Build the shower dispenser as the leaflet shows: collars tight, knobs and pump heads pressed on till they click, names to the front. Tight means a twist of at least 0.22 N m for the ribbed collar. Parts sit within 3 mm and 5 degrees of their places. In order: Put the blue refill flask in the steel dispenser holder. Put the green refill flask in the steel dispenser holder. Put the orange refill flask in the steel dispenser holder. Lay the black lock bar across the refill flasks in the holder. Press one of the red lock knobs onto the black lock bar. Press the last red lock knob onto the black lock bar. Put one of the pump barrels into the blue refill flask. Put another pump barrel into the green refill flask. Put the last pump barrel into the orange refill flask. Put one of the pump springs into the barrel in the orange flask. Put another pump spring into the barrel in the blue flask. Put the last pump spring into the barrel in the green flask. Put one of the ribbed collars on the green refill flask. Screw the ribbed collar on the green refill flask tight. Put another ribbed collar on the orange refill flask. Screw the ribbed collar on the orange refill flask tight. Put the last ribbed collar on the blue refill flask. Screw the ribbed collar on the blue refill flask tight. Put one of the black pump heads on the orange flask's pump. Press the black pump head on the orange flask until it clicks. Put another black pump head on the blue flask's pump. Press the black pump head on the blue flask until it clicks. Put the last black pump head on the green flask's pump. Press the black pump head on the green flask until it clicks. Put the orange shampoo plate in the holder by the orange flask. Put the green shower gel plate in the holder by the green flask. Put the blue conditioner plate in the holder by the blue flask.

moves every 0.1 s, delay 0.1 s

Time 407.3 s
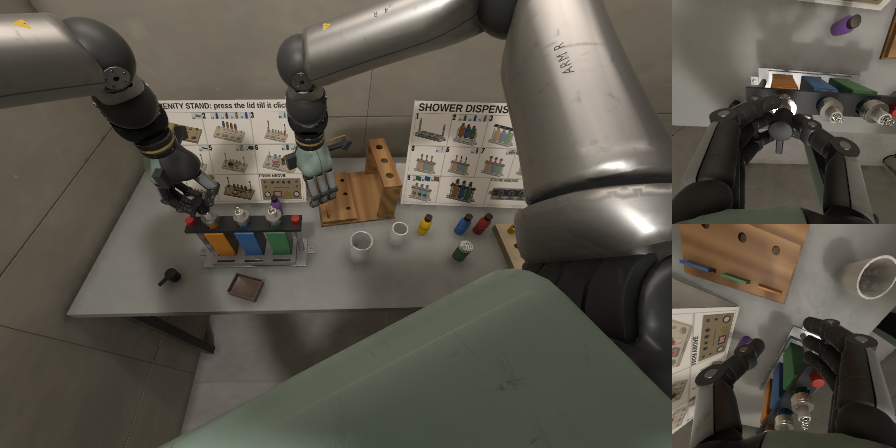C554 R488622365500600500551500414045t500468645i523530646m500530646r477530647e554519345 L428612344506600501600494502020t500518644i523488645m500480647r477487645e399516276 E474555

L502502499m500512496
L503501499
L503501498
L503501498500500501500
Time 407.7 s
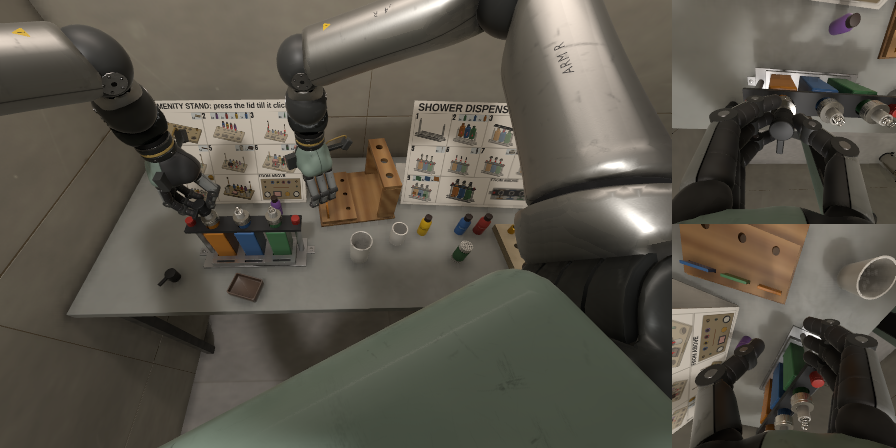C555 R488622365500600500551500414045t500468645i523530646m500530646r477530647e553519345 L428613344506600502600494502020t500519645i523488645m500481647r477487645e398517275 E474555

L503501499500500502500
L503501499500500506500
L503501499500500510500
L503502499500500511500t500490496i500501500m500512496r500503499
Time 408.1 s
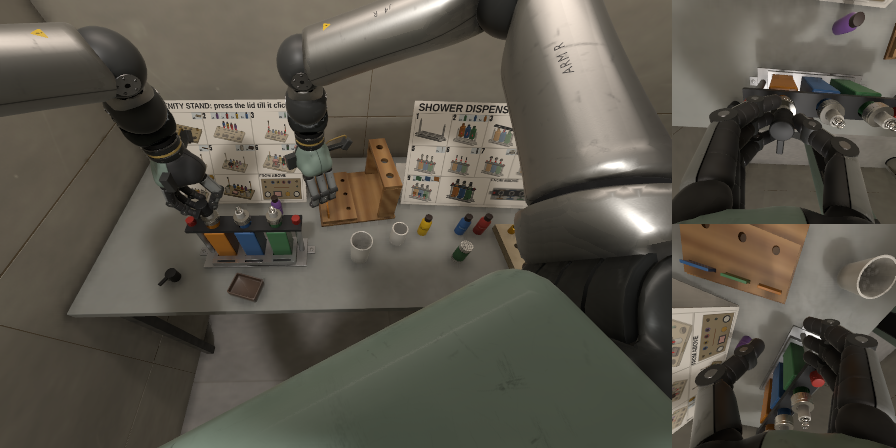C554 R488622365500600500551500414045t500468645i523530646m500530646r477530647e554519345 L429613344498600501600502502020t500519645i523488645m500481647r477487645e403515278 E474555

L502502499500500509500t500488496m500513496r500504499
L500501499500500505500t500487495i500502499m500514495
L499501498
L499501498
